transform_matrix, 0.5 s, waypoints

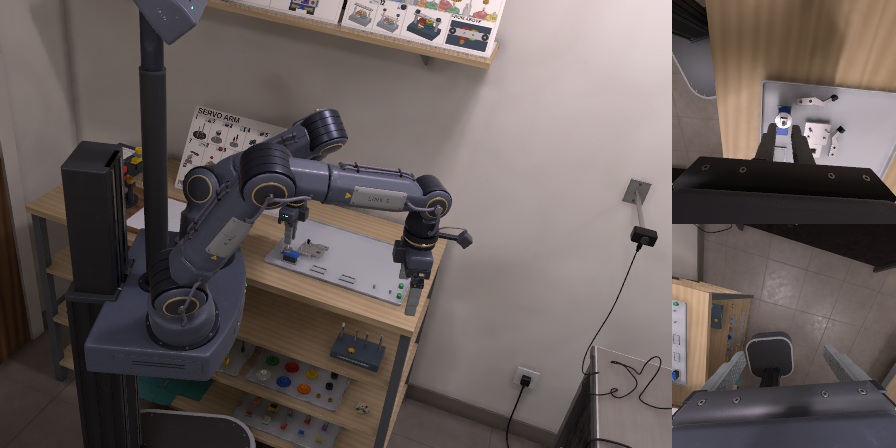R 528 -190 359, 0 0 -100, 0 -100 0, 110. L 279 379 88, 0 0 -100, 35 94 0, 20. Base. Camera 272 -1218 1136, 7 85 -52, 99 -1 13
right matrix: 1.000 -0.001 -0.001 0.528 -0.001 -1.000 -0.001 -0.190 -0.001 0.001 -1.000 0.359; gripper: 0.110
left matrix: -0.938 0.346 -0.004 0.279 0.346 0.938 -0.001 0.379 0.003 -0.002 -1.000 0.088; gripper: 0.020
base: 0.000 0.000 0.000

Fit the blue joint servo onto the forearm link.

left matrix: -0.938 0.346 -0.004 0.276 0.346 0.938 0.000 0.379 0.004 -0.002 -1.000 0.058
